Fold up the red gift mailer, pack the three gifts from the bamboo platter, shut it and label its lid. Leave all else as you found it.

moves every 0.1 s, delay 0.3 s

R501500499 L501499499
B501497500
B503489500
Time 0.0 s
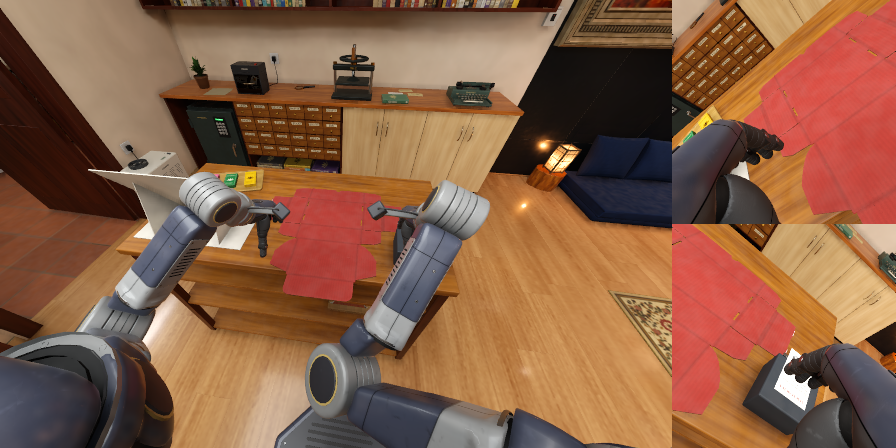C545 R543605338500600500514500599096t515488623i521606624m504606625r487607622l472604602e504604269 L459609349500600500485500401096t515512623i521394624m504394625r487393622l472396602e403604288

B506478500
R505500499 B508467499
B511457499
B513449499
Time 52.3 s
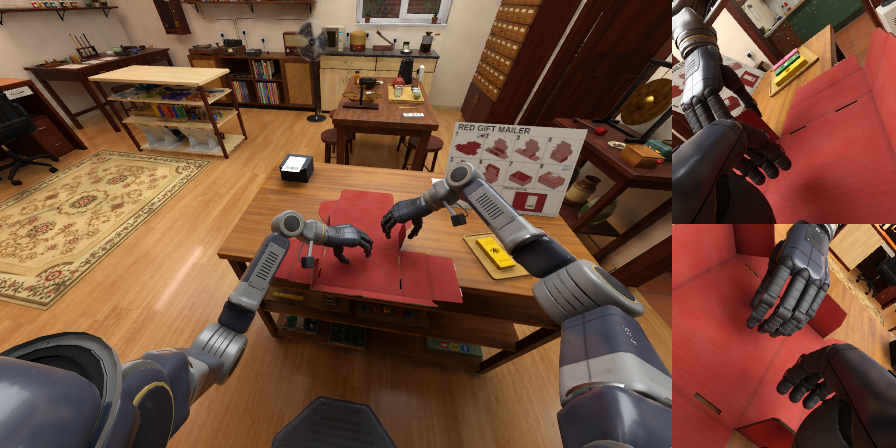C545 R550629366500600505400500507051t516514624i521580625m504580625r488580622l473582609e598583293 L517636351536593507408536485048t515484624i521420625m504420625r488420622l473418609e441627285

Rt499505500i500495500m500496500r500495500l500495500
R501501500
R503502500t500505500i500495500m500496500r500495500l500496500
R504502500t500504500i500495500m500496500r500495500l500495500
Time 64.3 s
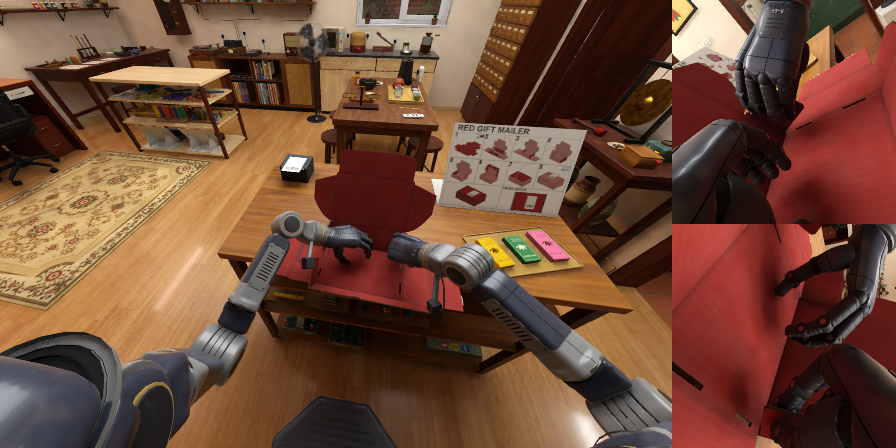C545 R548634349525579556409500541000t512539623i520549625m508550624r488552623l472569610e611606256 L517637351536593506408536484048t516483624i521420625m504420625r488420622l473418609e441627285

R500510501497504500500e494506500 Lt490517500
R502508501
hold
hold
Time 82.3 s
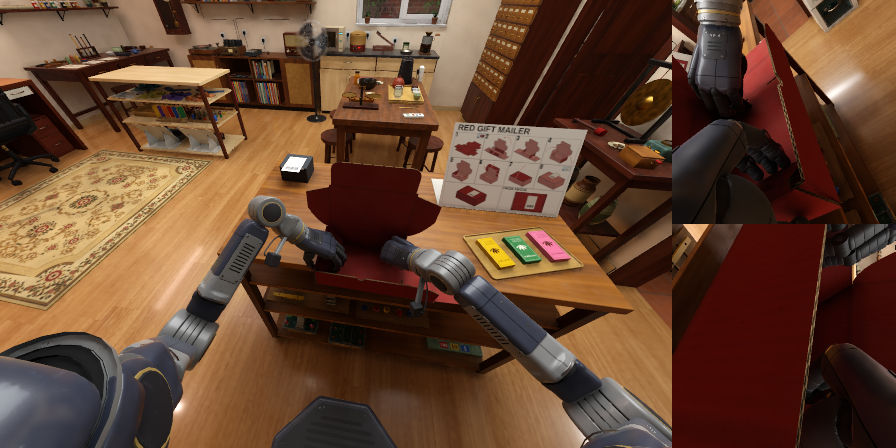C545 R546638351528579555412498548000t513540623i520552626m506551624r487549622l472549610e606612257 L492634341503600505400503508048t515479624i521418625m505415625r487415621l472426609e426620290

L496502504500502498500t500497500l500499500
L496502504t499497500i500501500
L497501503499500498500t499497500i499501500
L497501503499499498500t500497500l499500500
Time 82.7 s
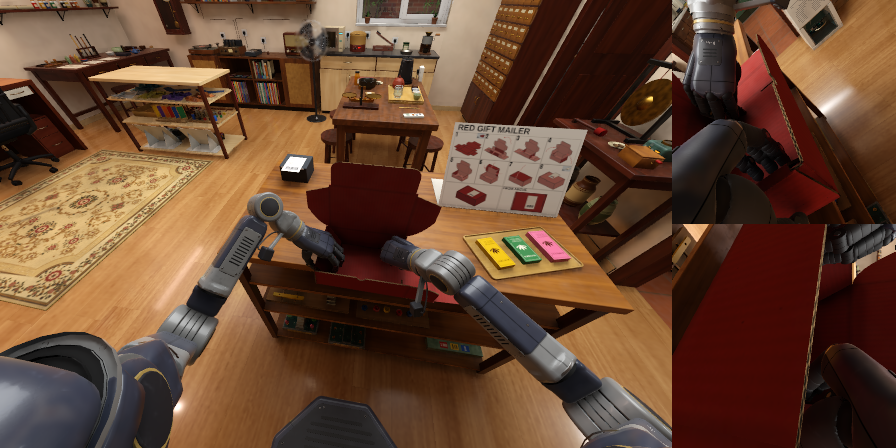C545 R546638351528579555412498548000t513540623i520552626m506551624r487549622l472549610e606612257 L491635342507600503401507516045t516476624i522417625m505415625r487415621l473426609e426619291

L498501502499499496500t500497500
L498501502499499494500t500497500i500501500l499500500e497502494
L498500502499499492500t500497500
L497500502499499491500t500497500
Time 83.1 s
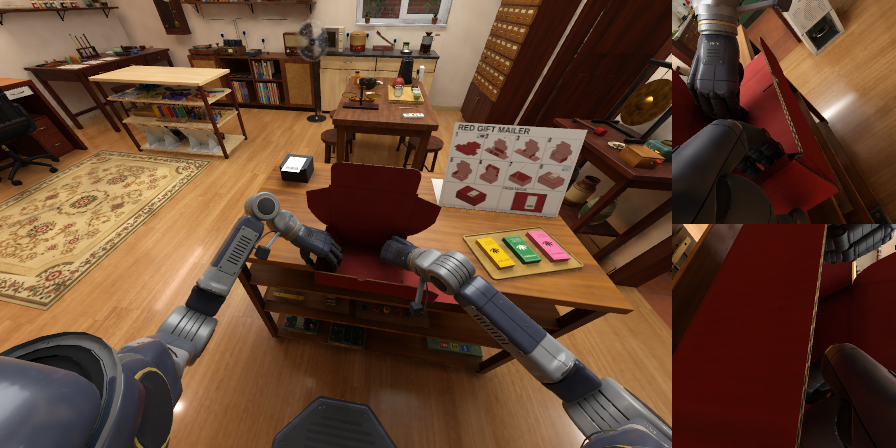C545 R546638351528579555412498548000t513540623i520552626m506551624r487549622l472549610e606612257 L490635343511599502402511516042t515472624i521416625m505415625r487415621l473424609e426620290

L497500502499499491500i500501500l500501500
L498500501499499492500t500498500l500501500
L498500501499500493500t500498500l500501500
L498500501499500495500l500501500
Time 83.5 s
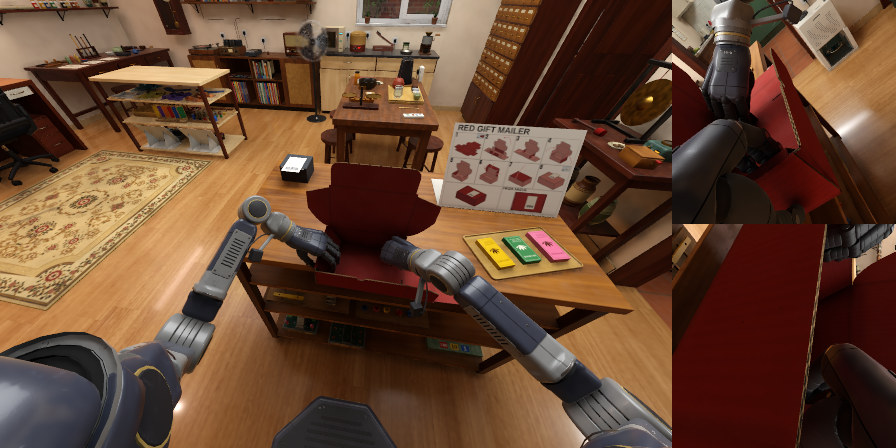C545 R546639351528579555412498548000t513540623i520552626m506551624r487549622l472549610e606612257 L490635343522598500404522515039t515469624i521416625m505415625r487415621l472423609e425621288

L499500501499499497500t500496498i500504500m500502500r500501500l500497500
Lt502480492i500513499m500507499r500503500
Lt504467483i499522497m500511498r501506500
Lt505465481i499523496m500511498r501506500l500501500
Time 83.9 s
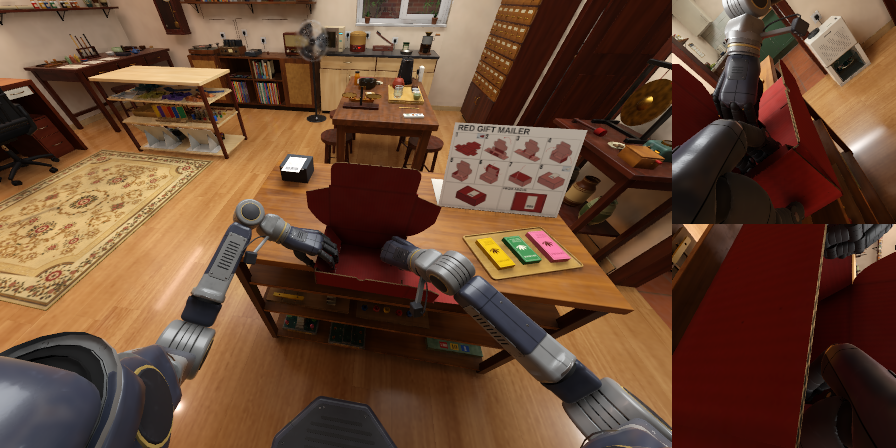C545 R546639351528579555412498548000t513540623i520552626m506551624r487549622l472549610e606612256 L490635343531595499406531515036t515467624i521416625m505415625r487415621l473421609e426623285

Lt504468482i499519496m500509499r500506500l500503500
Lt502473485i500512497m500507499r500506500
Lt502473485m500506499r500505500l500504500
Lt502472484i500510497m500504499r500505499
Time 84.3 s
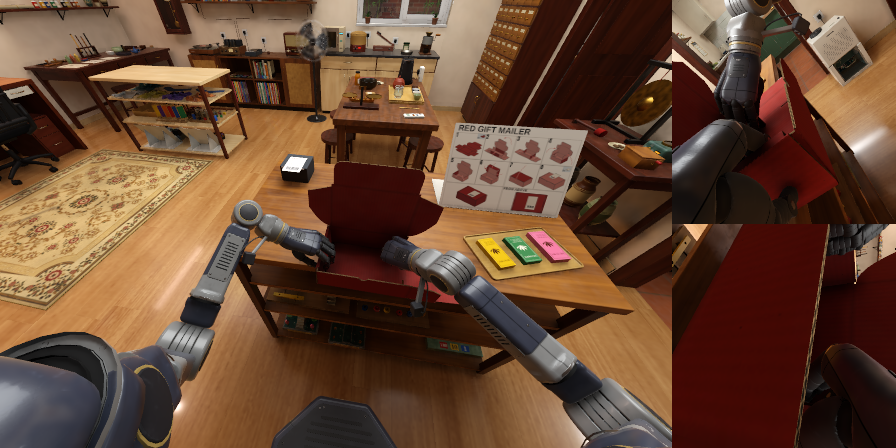C545 R547638351529578555412498548000t513540623i520552626m506551624r487549621l472549610e607612256 L489635343531595499406531514008t517454619i521435623m505428623r488422621l473420609e426623285

L506498501500500498500t502471484i499512497m500504500r500505499l500503500
L506498501500500497500t502471483m500503500r500505499l500503500
hold
Lt502470482r500503500l500503500
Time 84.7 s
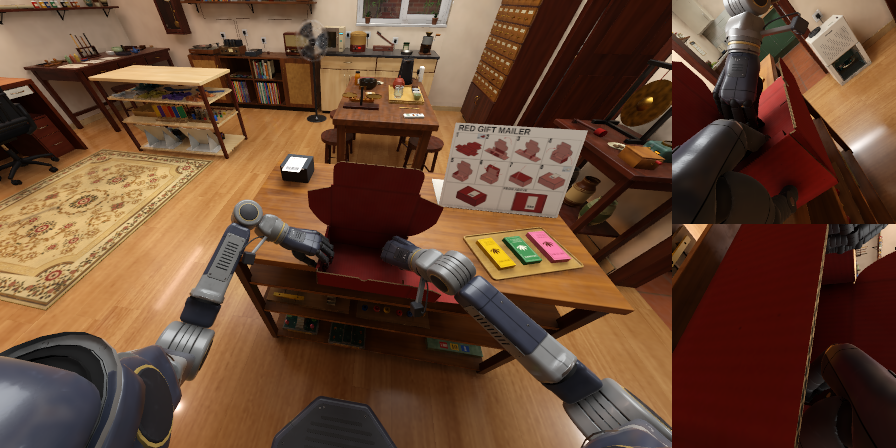C545 R547638351529578555412498548000t513540623i520552626m506551624r487549621l472549610e607612256 L489635343531595499406530514005t517453621i521435623m505433623r488428620l473422609e426623285

Lr500503500
hold
Lr500503500
Lt501470482m500503499r500502500l500502500
L506498501499500499500r500501500
L506498501496502503500t501471482i500511496r500499500
L507498500493504508500
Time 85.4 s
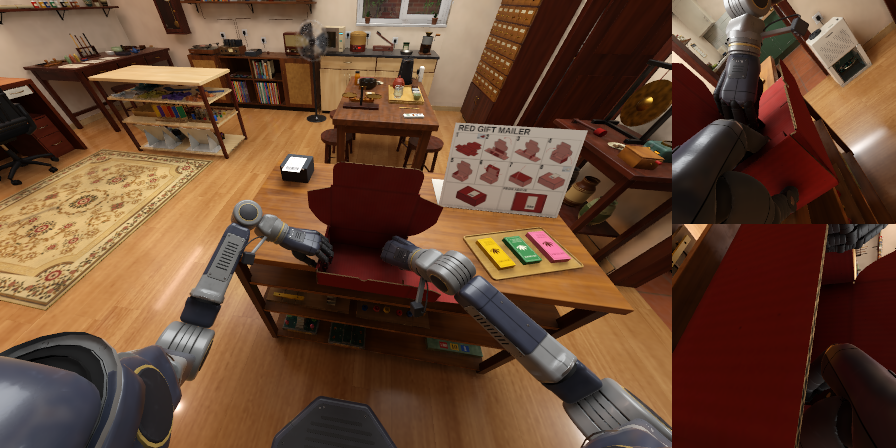C545 R547638351529578555412498548000t513540623i520552626m506551624r487549621l472549610e607612256 L489635343531595499406531515005t517454621i520435624m505433623r488432621l473424609e426623285

L507499500491505511500t501471483m500503498r500501500l500502500
L507500500491505511500t501470483i500515495m500506498r500504499l500503500
L507501501490505510500
L507502501489505509500i500516495r500504499l500503500
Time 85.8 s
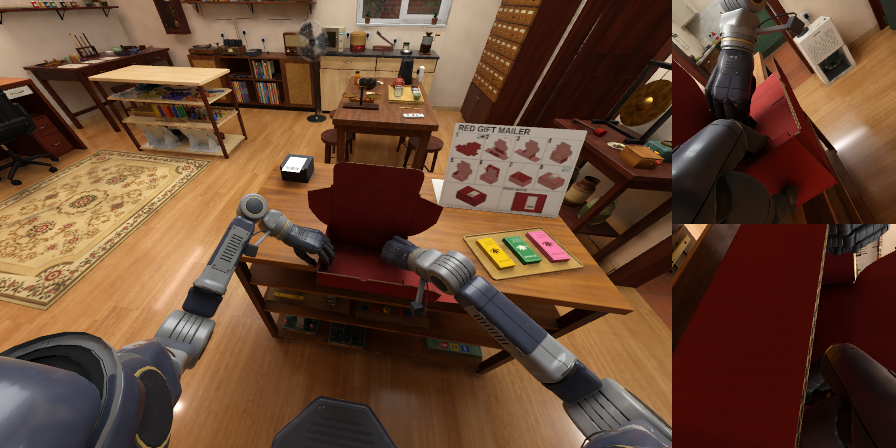C545 R547638351529578555412498548000t513540623i520552626m506551624r487549621l472549610e607612256 L489635343522597491404523517004t517453621i520434624m504433623r488431621l473426609e426620289

L506502501489505507500r500502500
L506504501489506507500l500502500
L506506501488506506500r500502500l499502500
L506508501487505505500t500470482r500501500
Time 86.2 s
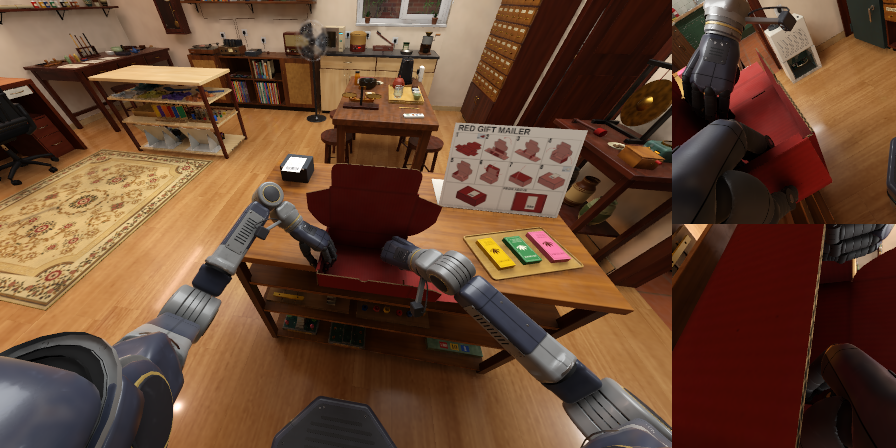C545 R547639351529578555412499548000t513540623i520552626m506551624r487549621l472549610e607612256 L489636342505596474403512522003t517452622i521434624m504434622r488435620l473430609e428612301

L506511501486505505500l500502500
L506513501487504504500
L505513500491502503500t504467478i499518494m500503500r500499501
Ll500499500
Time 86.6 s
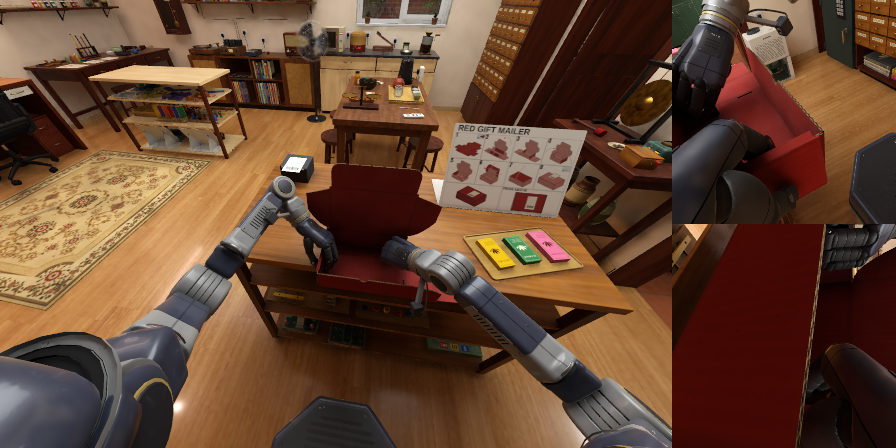C545 R547639352529578555412499548000t513540623i520552626m506551624r487549622l472549610e607612257 L489636343496590456404509528003t517452622i521434624m504435622r488436620l472432609e434605309

Lr500498501
Li500517494r500497500
L504513499493499503500
L504514499491499503500r500501500
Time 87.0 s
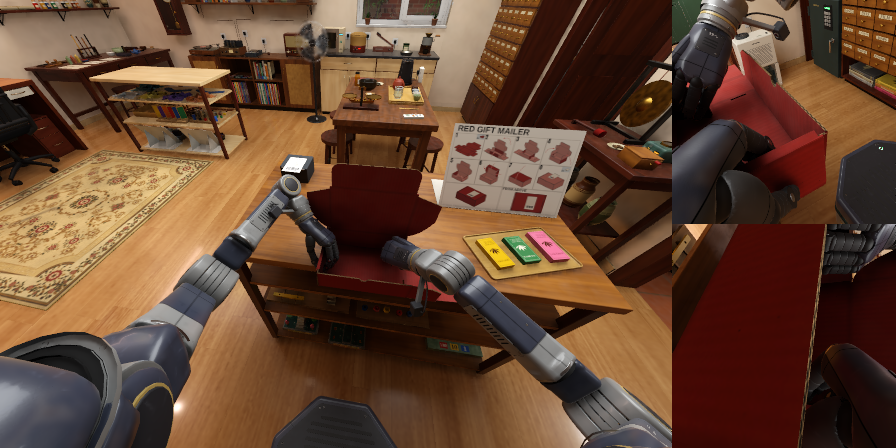C545 R547639352529578555412498548000t513540623i520552626m506551624r487549622l472549610e607612257 L489636344494589455405509531003t519452622i520434624m504435623r488435621l472432609e436603312

L504514499490500504500m500503499r500505499
L504515499
Lr500499500
Lr500495501
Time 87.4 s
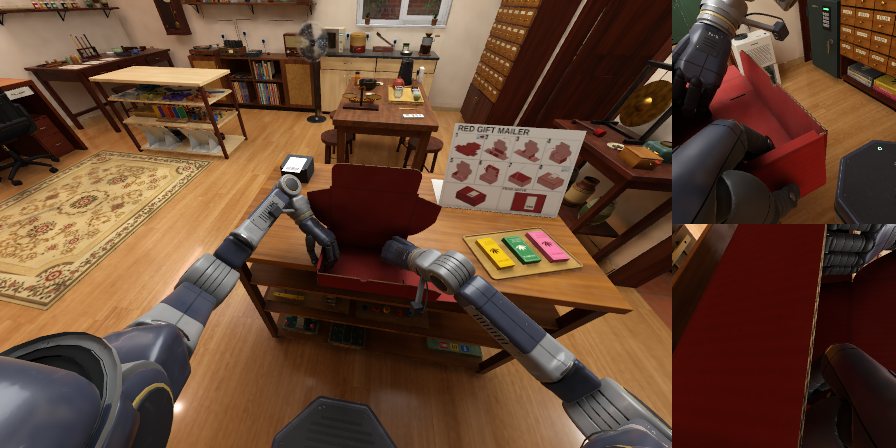C545 R547639352529578555412498548000t513540623i520552626m506551624r487549622l472549610e607612257 L489636344493588454406509532003t519452622i520434624m504436623r488435621l472432609e437603313

hold
Lr500501500
Lr500505499
hold
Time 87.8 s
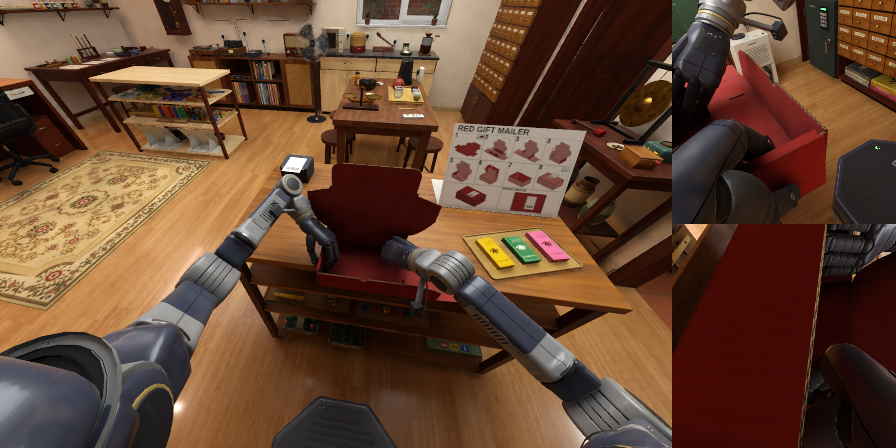C545 R547639352529578555412498548000t513540623i520552626m506551624r487549622l472549610e607612257 L489636344493588454406509532003t519452622i520434624m504436623r488433621l472432609e437603313

L504516499489499504500r500499500
L504517499488499505500r500496501
Rl501498499 L504517499488499505500
Lr500501500
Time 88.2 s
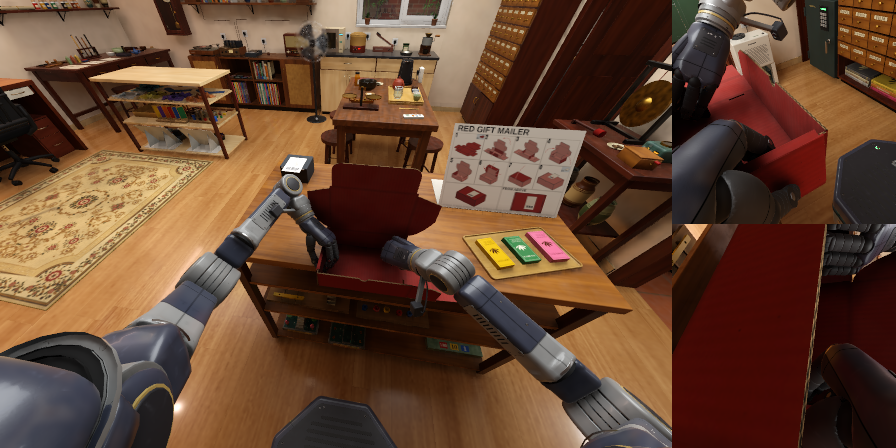C545 R547639352529578555412498548000t513540623i520552626m506551624r487549622l472549610e607612257 L489636344493588453406510533003t519452622i520434624m504436623r488437621l472432609e437602313

L504517498
hold
Lr500498500
hold
Lr500499500
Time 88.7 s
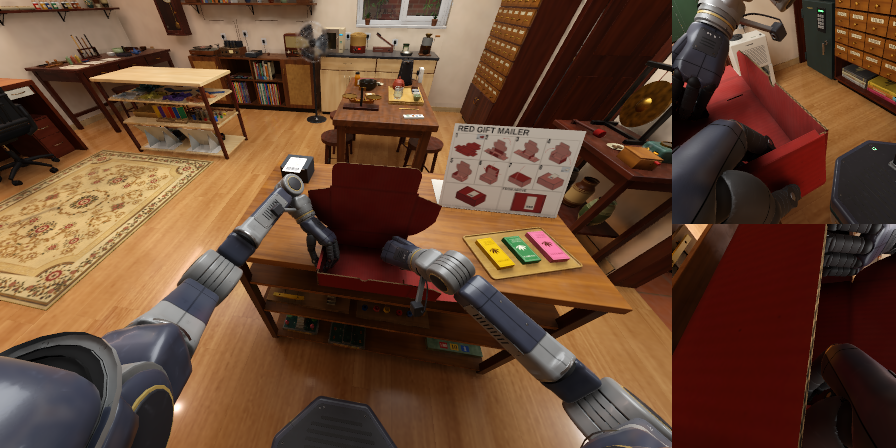C545 R547639352529578555412499548000t513540623i520552626m506551624r487549622l472548609e607612258 L489636344492588453406509533003t519452622i520434624m504436623r488435621l472432609e438602314

L502517498r500503499
L501517497r500504499
L499517497r500502500
L498517496r500499501
L498517496r500496501
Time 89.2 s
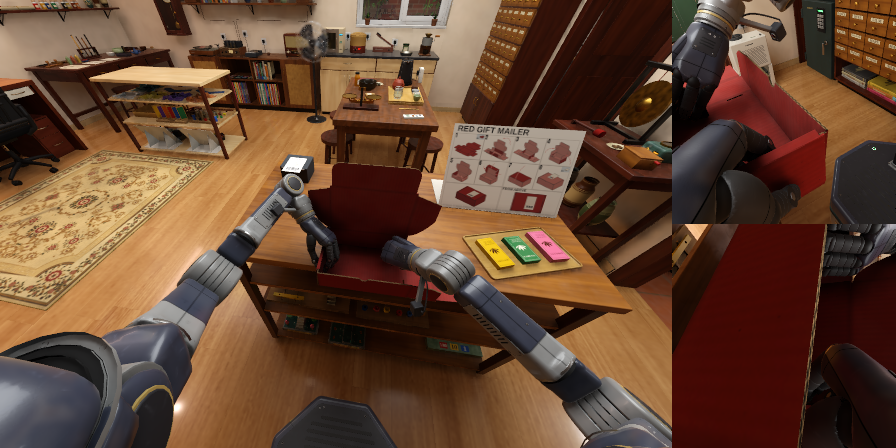C545 R547639352529578555412499548000t513540623i520552626m506551624r487549622l472549609e607612258 L489636344492588453406509533003t519452622i520434624m504436623r488436620l472432609e438602313

hold
hold
L498519496r500503499
L498520496
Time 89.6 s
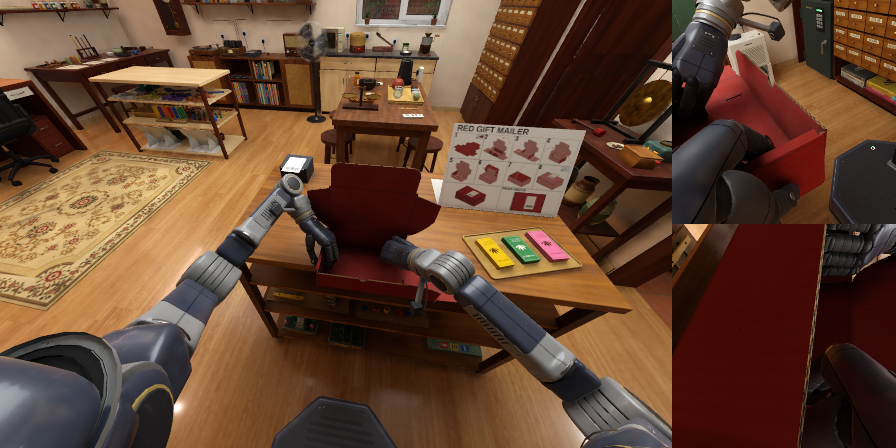C545 R546639352528578555412498548000t513540623i520552626m506551624r487549622l472549609e606612257 L488636344492588453406509534003t519452622i520433624m504435623r488434621l471432609e437602313

L498521496
L498523496r500499500
hold
L498523496
Lr500501500
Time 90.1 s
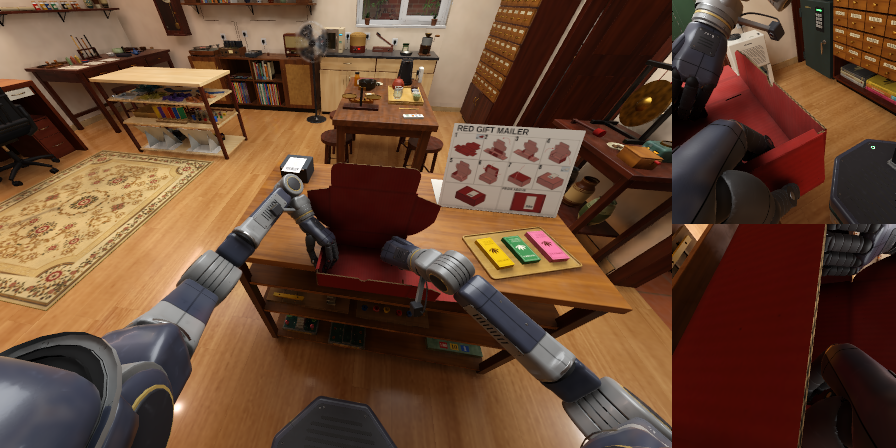C545 R546639352529578555412498548000t513540623i520552626m506551624r487549622l472549609e606612258 L489637344492588454406509534002t519451622i520433624m504435623r488435621l471432609e437602314

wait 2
R500513500t507533483i498477489m499493497 L500516494496493502500t501474484i500515495m500501499r500499500e492511491
R500511500t506526489i499481492m499495498r501496498 L501510491504490500500t499481489i500511497m500499500r500498501
R500509500t505520492i499485493m499497498r501497499l501499500 L503503490509489497500t498487494i500507499m500497501
R500507500t504517494i499487495m500498499 L506497489512490496500t498490496i500505499m500497501
R501505499t504515495i500489495m500499499r501498499 L506497492508493497500t498493497i500504499r500499500
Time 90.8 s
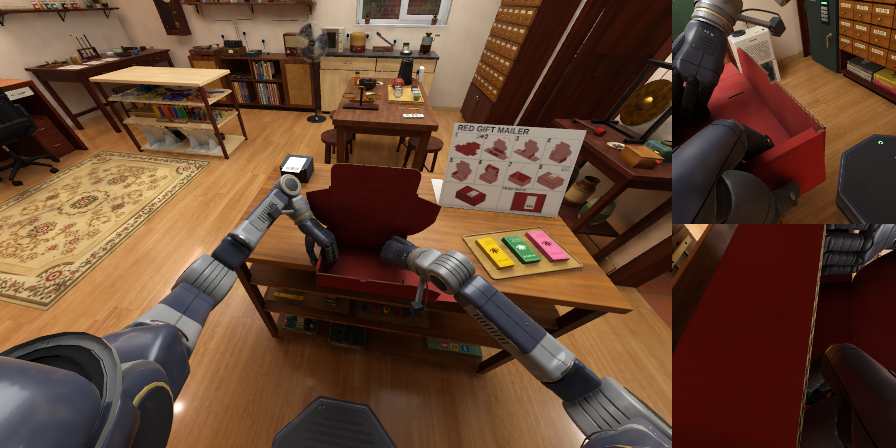C545 R546638351529579555412499548000t513539623i521552626m505551624r487549622l472548609e606611257 L488637343495592460405508529003t519451621i520433624m504434623r487435621l472432609e432605308

R501503498t503513496i500489496m500499500 L505499496t498494498i500503500m500498501
R501503499t503512497i500490497r500499499 Lt498494498i500501500
Rt503511497i499491497m500499500 L503499499t499495498m500498501
Rt502510497m500500499l500501500
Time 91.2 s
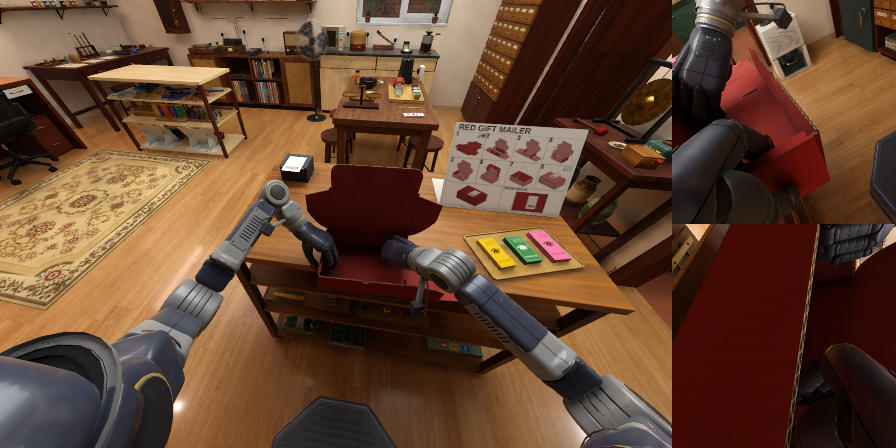C545 R546638351529579554412500548000t513538624i521552626m504551624r488549622l473548609e607611257 L489635340503596472403509521006t518453622i520433624m504431624r487433622l472431609e428611301

Ri499493498m500501500r500500501 Lt499495498i500501500
Lt499494498i500503500m500501500r500501500
Rt502510497r500499500
Rr500498499 L501501499i500503499
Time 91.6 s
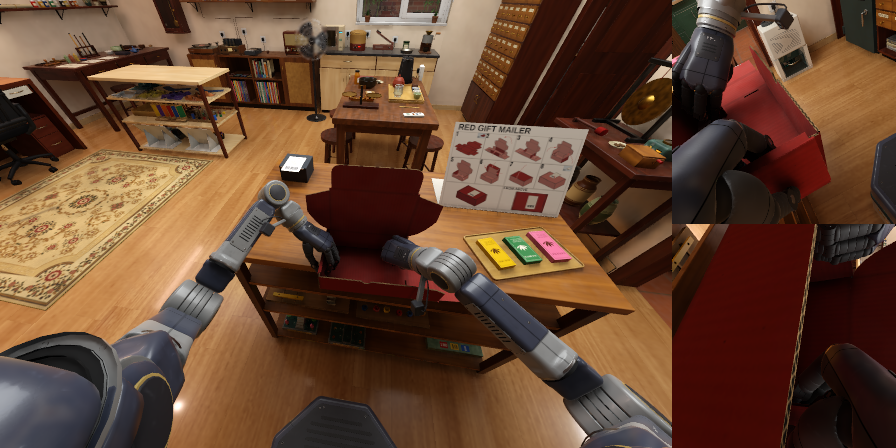C545 R546638351529580553412500548000t513537624i521551626m504552624r487549622l473549609e606611256 L490635340503596471403509521009t518454623i521431625m504429625r487433621l472431609e427612300

Lt499493498i500503499m500501500r500501500
hold
hold
Rt502515495i499492497m500499500 Lt500490496i500505499m500501500r500502500
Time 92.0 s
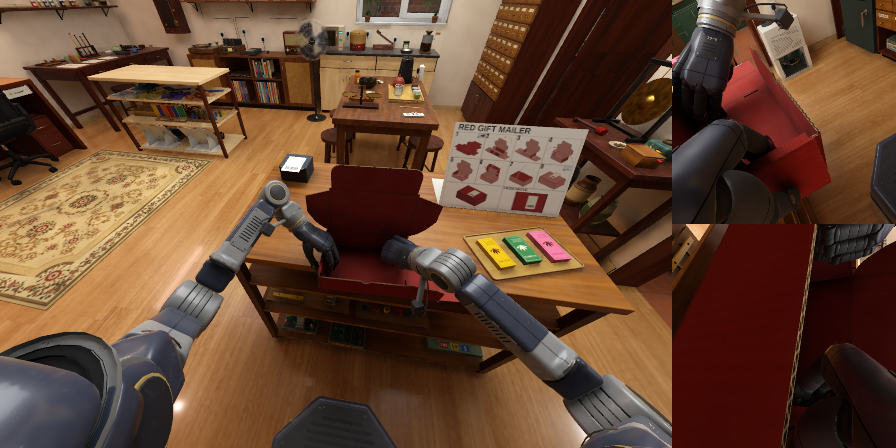C545 R546638351529580553412500548000t513537624i521551626m504552624r487549622l473549609e606611256 L490635340503596471403509521008t518454623i520432625m504430625r487434621l472431609e427612300

Rt504527488i499485494m500495498r501497499l500499499 Lt502477488i500512497m500505498r500503499l500501500
Rt507540477i498477488m501492495r501495498 L502500499t504465478i500519494m500509497r500505498l500502500
Rt507542474i496476487m501492495l500499499 Lt504464475i500520493m500508497r500504499
Ri495476487m500493496r501494497 Lt504464476i499521493r501505499l500502500
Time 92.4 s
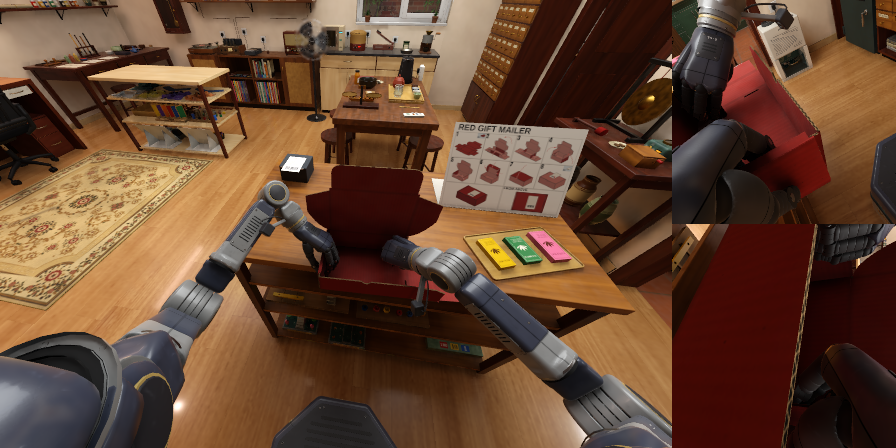C545 R547638351529579553412500548000t513538624i522551626m504551624r487548622l473549609e606611256 L490636340503596471403509521005t518452623i521433625m504432624r487435622l472432609e427612300

Rt506540475i496474486
Rt506540476l501500500 Li499522492l500502500
hold
hold
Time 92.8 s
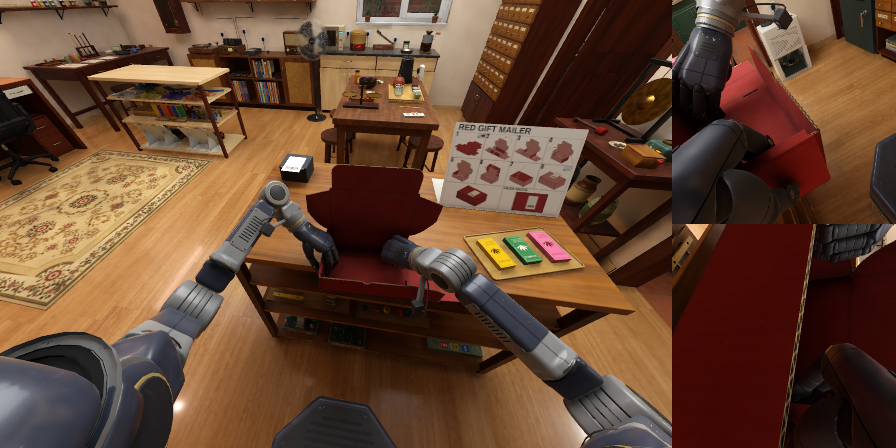C545 R547638351529579553412500548000t514540623i521552626m504550623r487548622l473548608e607611256 L490636340503596471403509521003t519451622i520433625m504434624r488435621l472434609e428612300

R499503498t504534482i497477489m501494497 L501500497500499500500t502470481i499518494m500505498l500499500
R499501498t503527487i498481491m501496498r502496498l500501500 L500500495500497500500t501477487i499514496m500503499r500503499
R499500498t502521491i498485493m501498499r501496498 L499500495t500483491i500510497m500501500
R499499498t501518493i498486494m501499499r501497499 L499501495500497500500t500486493i500508498m501500500r500502499
Rt501515495i500488496m501499500l499501500 L499501496t500489495i500507498
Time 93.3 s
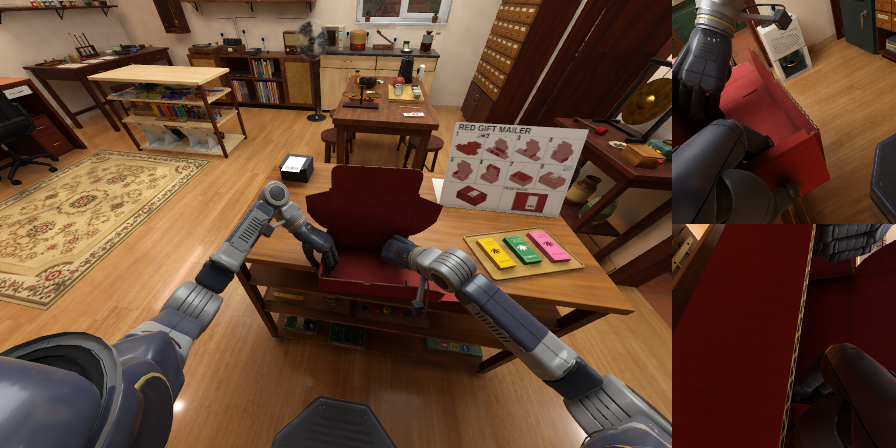C545 R546638350529580553412500548000t514539623i521552626m503551624r487548622l473549608e606611256 L489636339503596471402509520003t519451622i520432625m504433624r488435622l472434609e427613299

Rt501513496i501489497 Lt500491496r500502500
Rt501512496m500499500 Lt500492497i500506499m499500500r500502500
Rt500512496i499491497 Lt500493497
Rt500511496i499492497m499500500l500501501 Lt500494497
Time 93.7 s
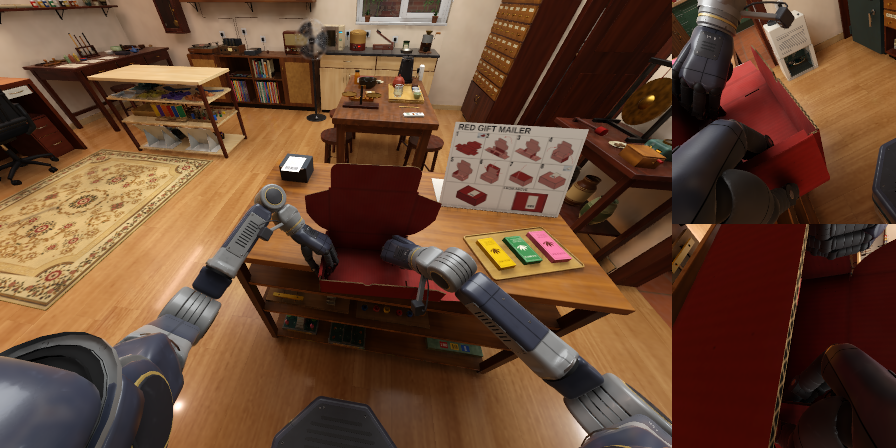C545 R546638350529580553412500548000t513538624i521552626m504552624r487549623l472550608e606610257 L489636338504596471402510517005t518451622i521431625m505432624r487434622l472434609e426614297

Li500505499
Ri499493498 Lt500494498m501500501
Rt501511496i500495498l500499500
Rt501516494i500493497m501499499 Lt501490496i500507498m500501499
Rt503528487i499484493m501496497r501495497l501498499 L499500499500498501500t503478488i500514496m500505498r500504499
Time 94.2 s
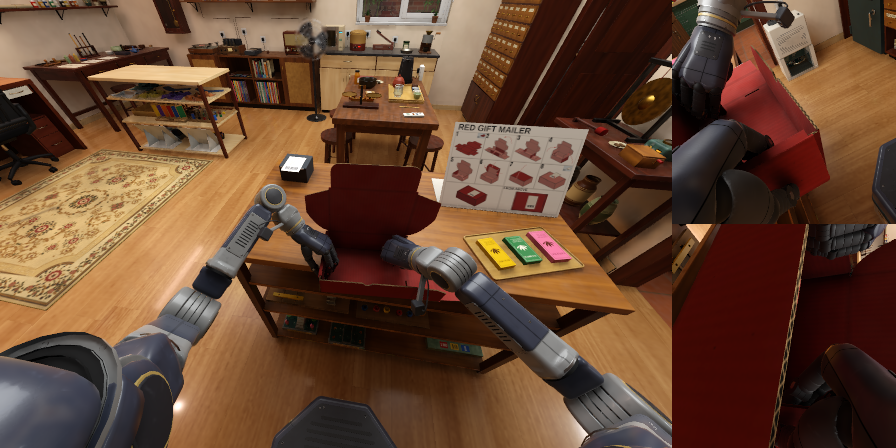C545 R546638350529580553412500548000t513536624i521550625m504552624r487548623l472551609e606610257 L489636338504596471402509517005t518452622i521431625m503431624r487434622l472434609e426614297

Rt506540477i497476488m501492495r501493496l501498499 L499500499500497501500t505466477i499522492m500509496r500506498l501501500
Rt507541476i499474487m501491496r502492496 Lt505464475i499523492m500509497r501507498
L500501499l500502500
L500503500496501501500i500523492
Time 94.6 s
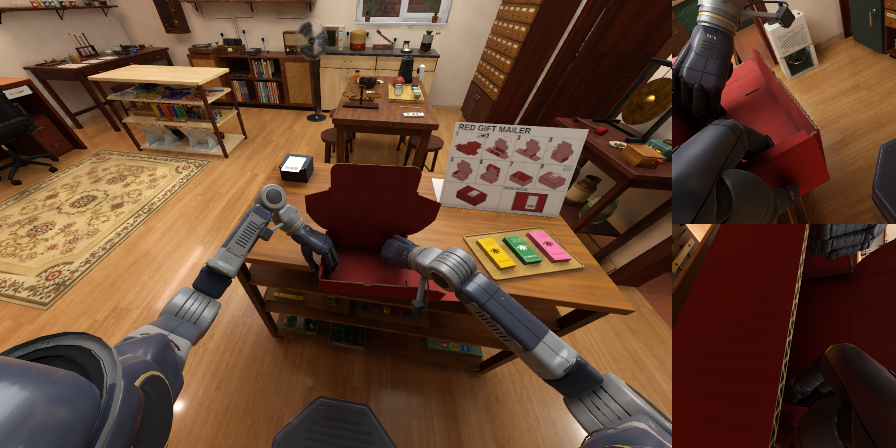C545 R546638350529580553412500548000t513539623i518552626m504551624r487549622l473549609e606610257 L489636337504596471402509516004t519450622i521431625m504432624r487434622l472434609e426614297

Rt506540476m499491495 L500505501491502501500
L500507502489503502500l500501500
L500509502489503503500
L501511502489502503500
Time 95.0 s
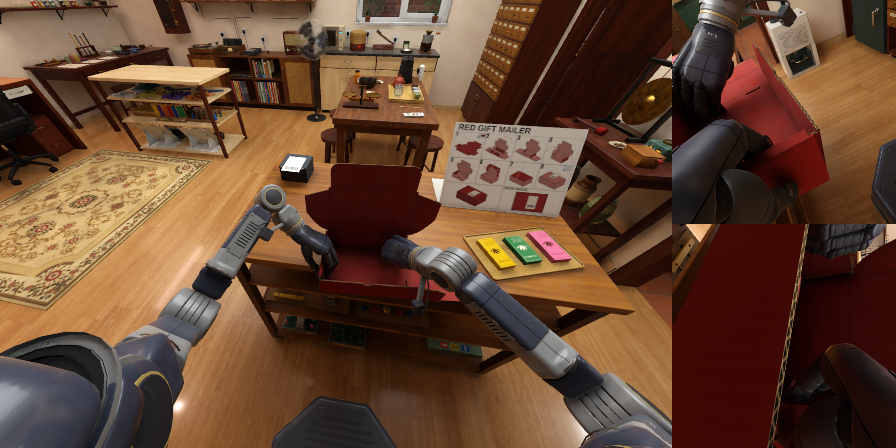C545 R546638350529580553412500548000t514540623i520552626m505551624r488549622l473549609e607610257 L489636338503594467402509516003t519450622i520432625m504432624r488434622l472434609e427613299

L501513501488501504500t502467477i500523492l500499500
L500514501489500504500
hold
L500513500491498503500
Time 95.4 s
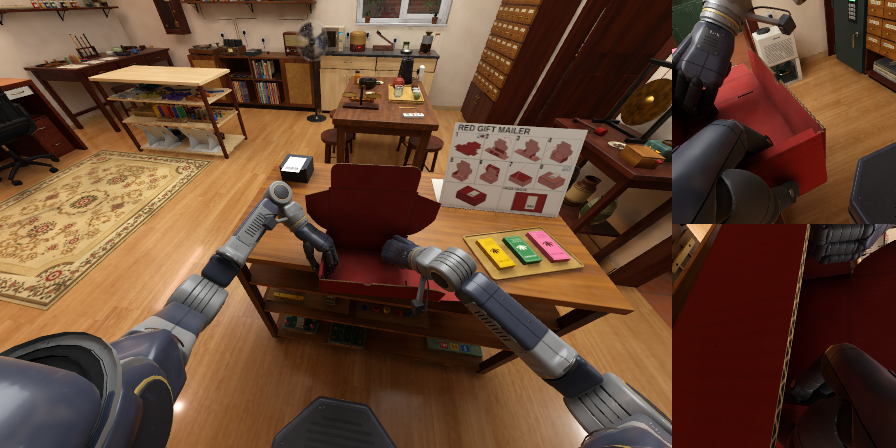C545 R546638351529580553412500548000t513540623i520552626m502551624r488549623l473549609e607610258 L489636339500590457403510521002t520450622i520432625m504433624r488436621l472435609e431609305

hold
hold
hold
hold
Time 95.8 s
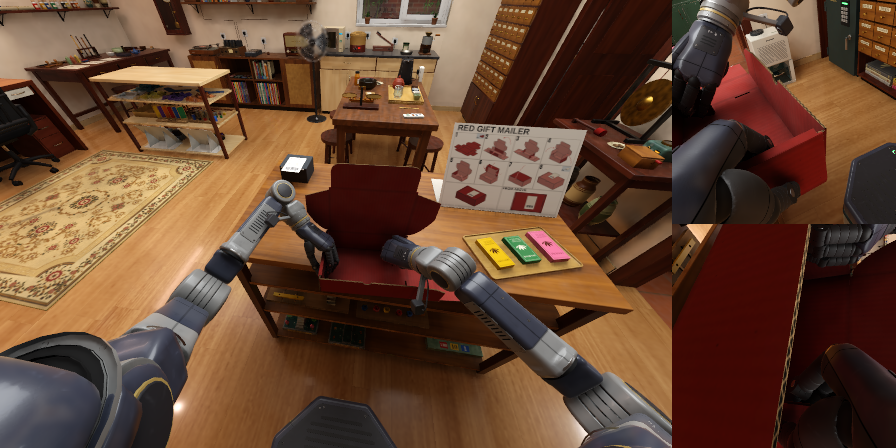C545 R546638351529580553412500548000t513540623i520552626m502551624r488549622l473549609e607610258 L489636339499590456403510523002t520450622i520432625m504434624r488436621l472434609e431609306

R502494497t503530485i499481491m502494497r501494497
R503486493t501509497i500494498m501498499r500498499
R503469493t500499500i500501500m500501500r500501500l500501500
R503456496t500499500i500503501m499502500r500501500l499502500
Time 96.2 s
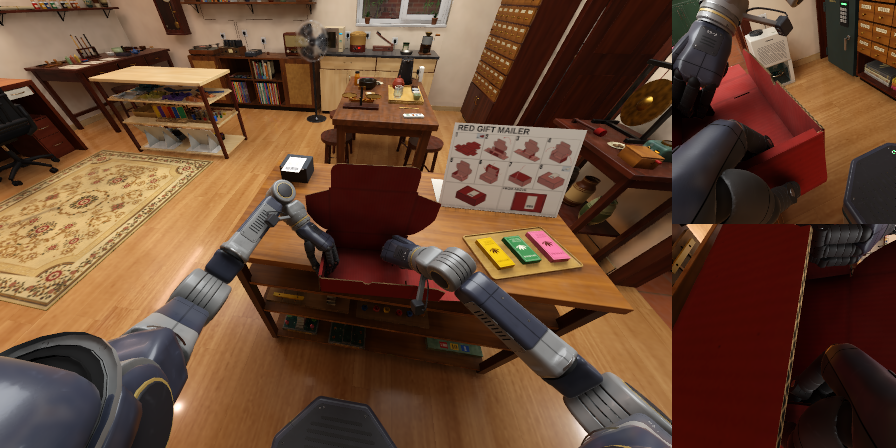C545 R546638351529580553412500548000t513540623i520552626m502551624r488549622l473549609e607610258 L489636339499590456403510523002t520450622i520432625m504434624r488436621l472434609e431609306

R503457497t501499499i500506501m499504500r500502499l499502500
R504466497500501502500t501500499i499506500m499505500r501505500l499502499
R507476495497502506500t502493499i499512500m500513501r501517499l498513499 Lr500506498l501501500
R511485494495504510500t503485499i500521500m501518501r500524497l498520498 L500511496
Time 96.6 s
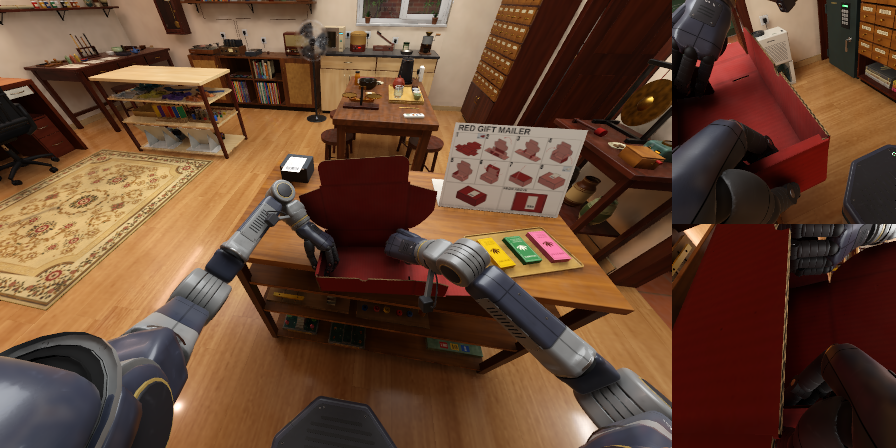C545 R547624348529580552412501547005t512532625i520553626m502552624r487552624l474555610e611604261 L490637340499589454403511522003t519451623i520433625m504433624r488434622l472434609e432608306

R513491493493505514500t504480498i501523498m501518500r500523498l499524497e506499487
R513494491491505516500t503485499m501513500r500511499l499518498 Li500521493r500505499
R512495492490505516500t500497500m501508500r500504500l498506500
R511497492490505515500t499503501l498498501
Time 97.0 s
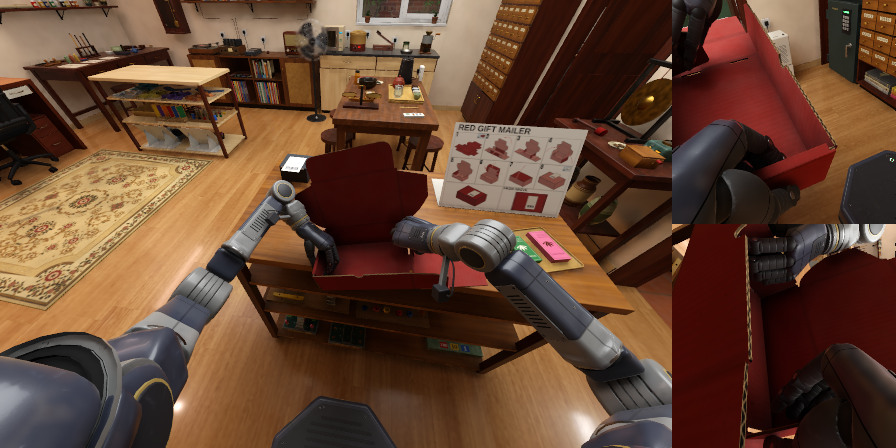C545 R550616345521586547414494550034t514520624i520568627m503569625r488573621l474574609e613602259 L490637339500588452403511521004t519452623i520433624m504433623r487433621l472434609e432608306

R511498491491506515500t499505501l499496501
R513498489491507515500
R513498487492508515500t500501500
R513499484492509514500
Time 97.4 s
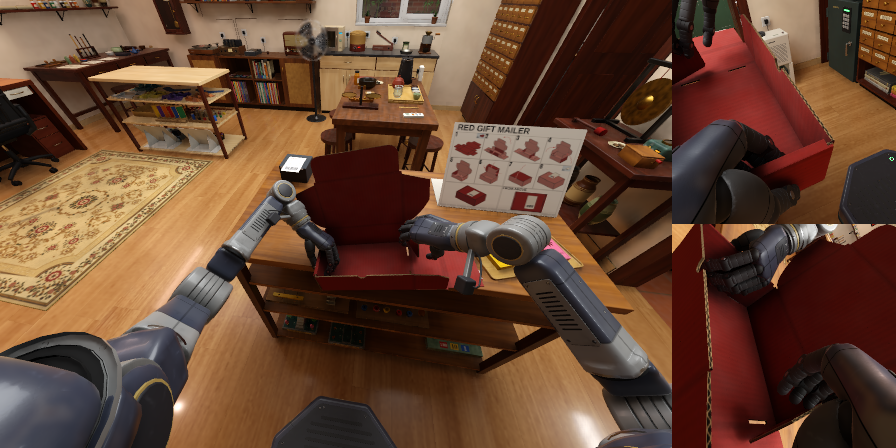C545 R554614341503594533421482558052t515512624i521580625m504579625r488580621l473584609e613604252 L490637339499588452403510521004t519451623i521433625m504433623r487433621l472435609e432608306

R512500480494511511500
R511502476497512507500
R509508467499515503500e481522455
R506515462501517502500e466529446
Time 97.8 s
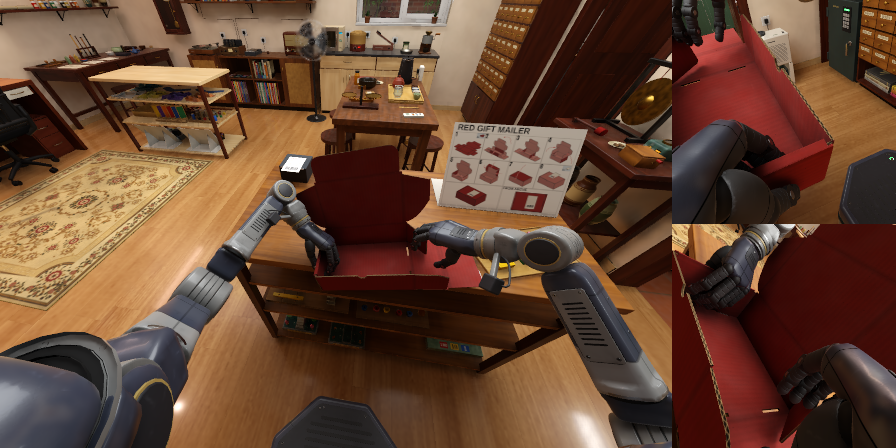C545 R559614335487596523432474569050t515514624i521580625m504579625r488581621l473582609e612608245 L490637339499588452403510521004t519451623i521433625m504433623r487433621l472435609e432608306

R498520473504518502500e450534452
R491522489505517502500e442531466
R488517504504512501500e456520484
R490511515503507501500e482508500
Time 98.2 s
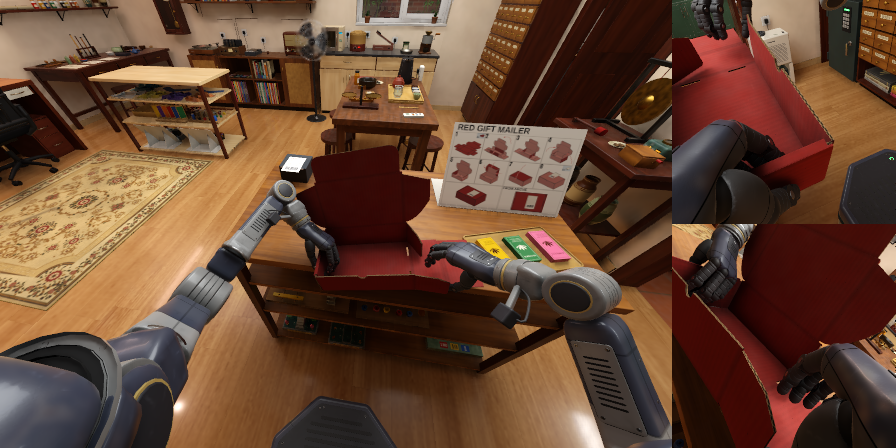C545 R563618320485595527454469583050t514515624i521580625m504579625r488580621l473582609e595622221 L490636340499588452403510521004t519451623i521433625m504433623r487434621l472435609e432608306

R496506527e502504520
R499502535t501500500e513501535
R490499536t501501500e515499538
R479497531e511498535
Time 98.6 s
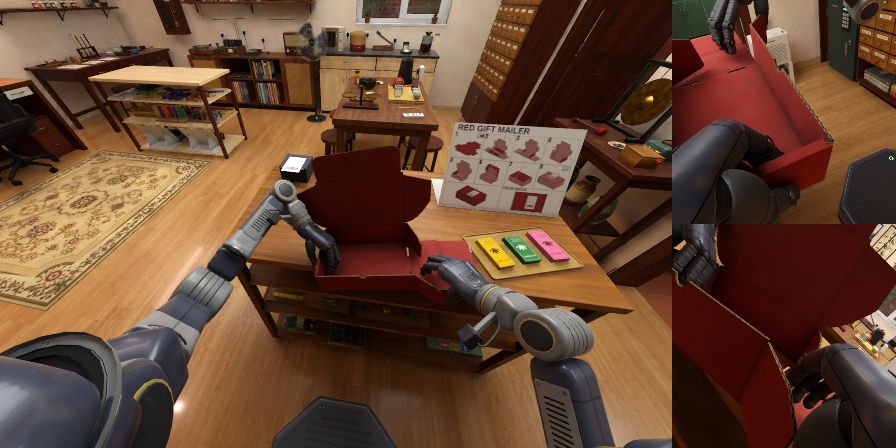C545 R560625324487593535469463588050t515514624i521580625m504579625r488580621l473582609e585628221 L490637340498588452403510522004t519451623i521433625m504433623r487433621l472435609e432608307

R469497521t501507500e502500528
R462498511502501500500t502509500e494503520
R461499499t502513500i500495500m500498500r500494500l500494500e485508509
R462500489t505524498i500489499m500495499
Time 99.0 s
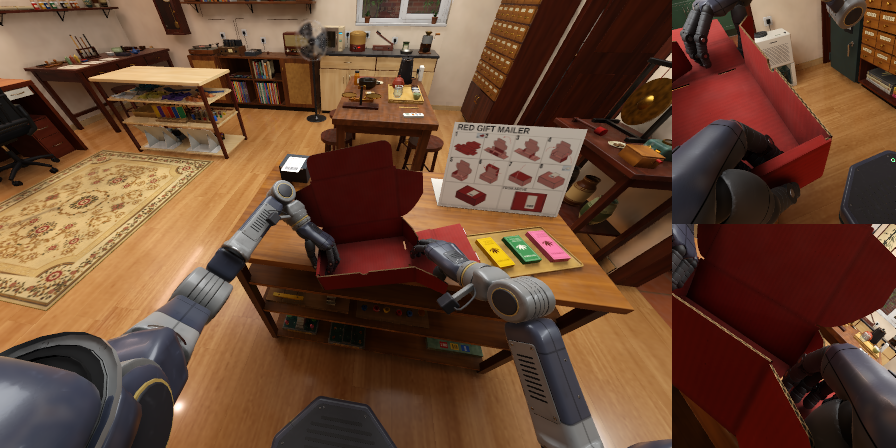C545 R554625337487593534469464588057t514508624i521580625m504579625r488581621l473582609e590627236 L490637340500587451403511520003t520450622i521431625m504433623r487434621l473435609e432608306

R467501484t509535495i500484498m501492499
R473503483t513531497i500490498m500494499
R479504489t515520500i500499500m500499500
Rt517511502i500507501m500501500
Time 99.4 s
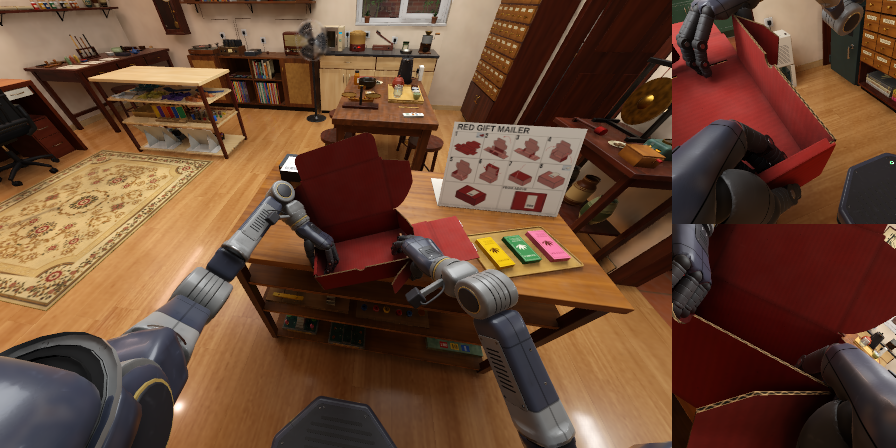C545 R543624337488593536469462587052t503509622i521574625m504577625r487578621l473578609e585629238 L489637340500587450403511519004t520452623i521433624m504434623r487435620l473435609e431608306

Rt517507503i500508502m500503501
Rt517505503i500507501
R490504500t517504503i500506500m500503500 L502509496500500502500
R499504498499500503500t516505503m500502500 L501507496505499500500
